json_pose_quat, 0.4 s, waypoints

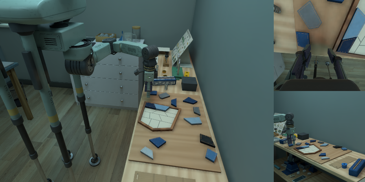R 548 155 55, 0 0 -100, 14 -99 0, 53. Base. Camera 655 -728 608, -17 83 -53, 98 20 0
{"arm": {"position": [0.548, 0.155, 0.055], "rotation": [0.001, -0.998, -0.071, 0.000], "gripper": 0.053}, "base": [0.000, 0.000, 0.000]}

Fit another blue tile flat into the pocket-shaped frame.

{"arm": {"position": [0.567, 0.210, 0.049], "rotation": [0.001, -0.998, -0.063, 0.000]}}
